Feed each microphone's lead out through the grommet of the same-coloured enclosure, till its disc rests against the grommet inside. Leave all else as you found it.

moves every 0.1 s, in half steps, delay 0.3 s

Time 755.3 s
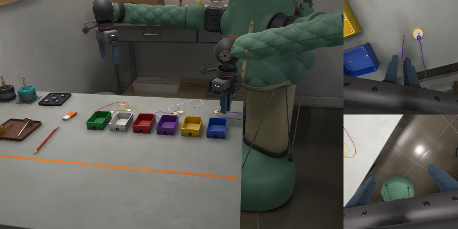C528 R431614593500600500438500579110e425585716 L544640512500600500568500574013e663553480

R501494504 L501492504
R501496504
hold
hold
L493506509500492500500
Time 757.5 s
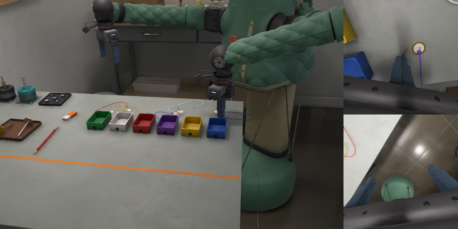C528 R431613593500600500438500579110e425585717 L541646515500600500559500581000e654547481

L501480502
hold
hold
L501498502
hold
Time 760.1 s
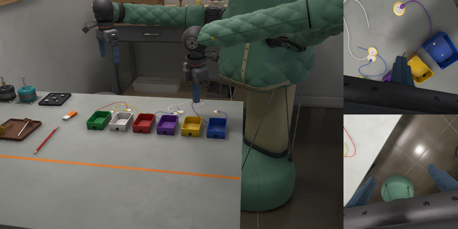C528 R431613593500600500438500579110e425585717 L516629511500600500524500403000e635542481

L466500495501580502500
L466502495501580502500e457526493
L466504495498578501500
L468506495498580501500e451498506
L466506495500580500500e452492507
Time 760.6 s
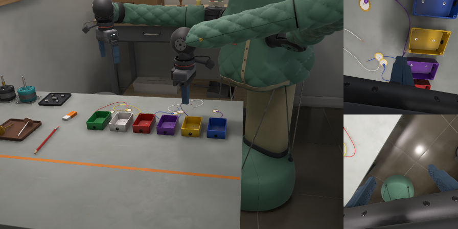C528 R431613593500600500438500579110e425585717 L508629510500600500459500409000e628542481

L466504495500578500500e453510500
L469510490500576500500e457528495
L468512484500572500500e459532494
L473520467500552500500e463522497
L481530454498530501500e465502504
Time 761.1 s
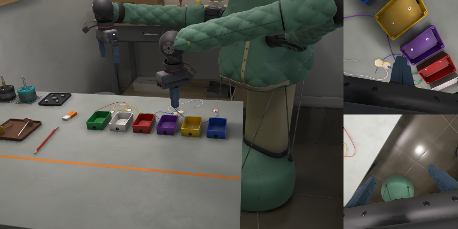C528 R431613594500600500438500579110e425584717 L498631508500600500409500459000e619543482

L490536461499512503500e472502504
L495536474
L497532480
L498520484500500500500
L501508491
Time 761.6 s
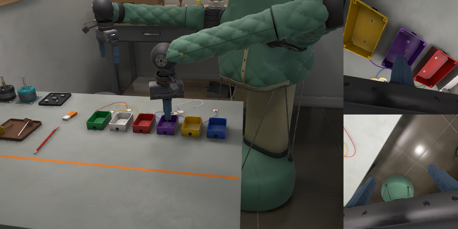C528 R431613594500600500438500579110e425584717 L493639499500600500400500492000e613546482

hold
hold
L501496502
hold
L499498496
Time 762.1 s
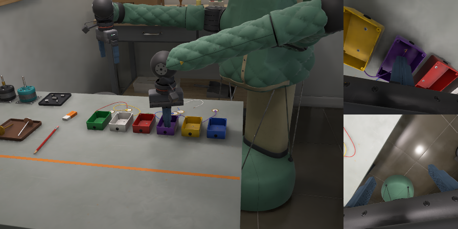C528 R431613593500600500438500579110e425584717 L492644496500600500400500492000e612548481

L497498493500502500500
L499498492
L500498494
L502498493
L500498494
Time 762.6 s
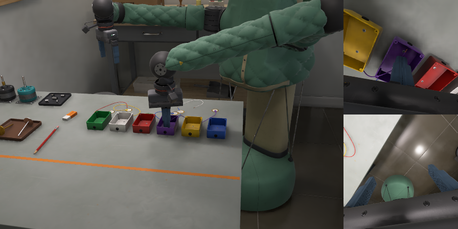C528 R431613594500600500438500579110e425585717 L492644495500600500400500492000e612548481

hold
hold
L503496501
hold
hold
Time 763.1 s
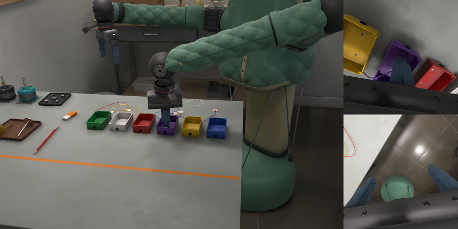C528 R431613594500600500438500579110e425585717 L491644494500600500400500492000e612549481

L502498499
hold
L502498499
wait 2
L501496497
L502496493
L500496489
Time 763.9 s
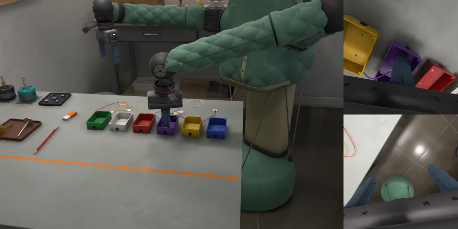C528 R431613594500600500438500579110e425585717 L491644494500600500400500492000e612549481

L500498489
L498498490
L499498492
L500496496
hold
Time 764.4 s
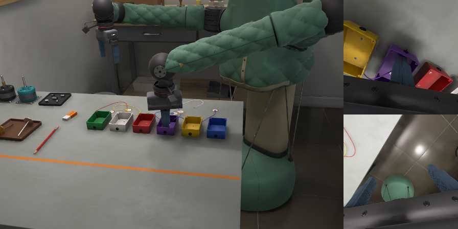C528 R431613594500600500438500579110e425585717 L491644491500600500400500492000e612549480

hold
hold
L500498500500500500513
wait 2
L503496501
hold
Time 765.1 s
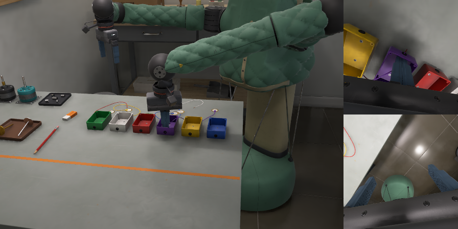C528 R431613594500600500438500579110e425585717 L491644490500600500400500492000e612549480

hold
L503492501500502500500
L503482503500508500500
L503472503500518500500
L502466499500526500500
L500470489500530500500
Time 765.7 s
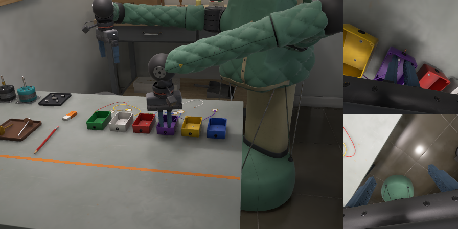C528 R431613594500600500438500579110e425585717 L491644490500600500400500493013e612549480

L498480477500530500500
L497492469500524500500
L494500468
L496512478
L498526490e479526495
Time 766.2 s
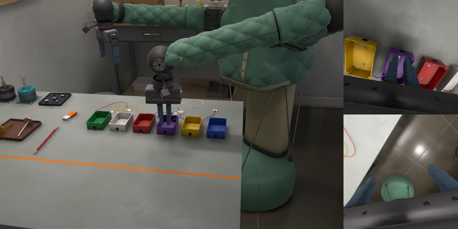C528 R431613594500600500438500579110e425585717 L491637487500600500402500518013e613549480

L501532497e483528494
L502532499e476518498
L503524501e474504503
hold
hold
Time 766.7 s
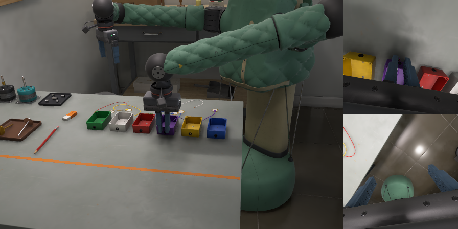C528 R431613594500600500438500579110e425585717 L490642483500600500402500520013e612552479

hold
hold
L502498499500500500487
hold
L501496502
hold
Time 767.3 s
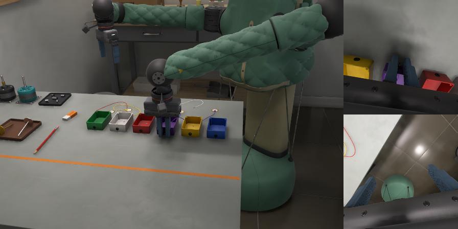C528 R431613594500600500438500579110e425585717 L490646483500600500402500520013e611551480

L501494491496500501500
L500492472490500502500
L496488450482500504500
L493484430474500505500
L494482415470500507500
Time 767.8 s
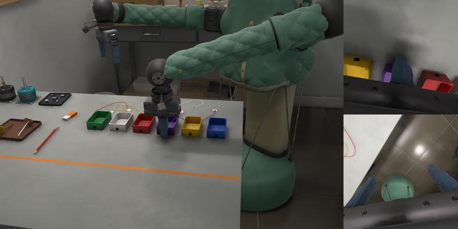C528 R431613594500600500438500579110e425585717 L490645482500600499402500520000e611551480

L495484406469500507500
L499490404467500508500
L499496404467500508500
L500500415469500507500
L501504427474500505500e480514499
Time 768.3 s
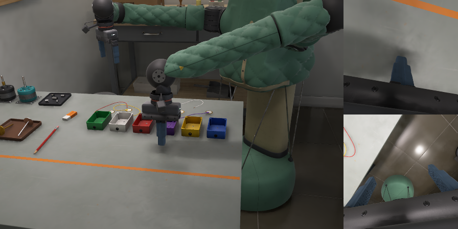C528 R431613594500600500438500579110e425585717 L488642460495597475402500520000e611547481

L501502444478500504500e484516497
L503500456484500504500
L503496467486500503500
L502494471488500502500
L503494469488500502500
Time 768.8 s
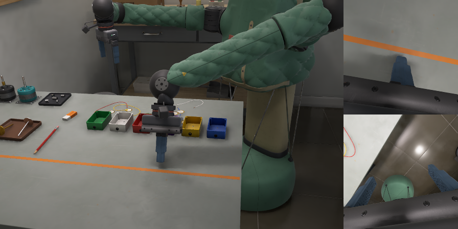C528 R431613593500600500438500579110e425585717 L488643442491588454402500520000e611547481

L504494460486500503500
L505494449482500504500
L504492443481500505500
L506494440482500504500
L505494445484500504500
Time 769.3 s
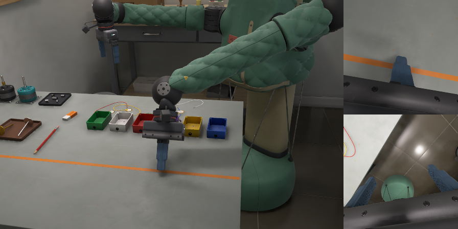C528 R431613594500600500438500579110e425585717 L488643432489582444402500520000e611547481

L504494454490500502500
L503494463e481524494
L502496471498500501500
L502498476
L501498485
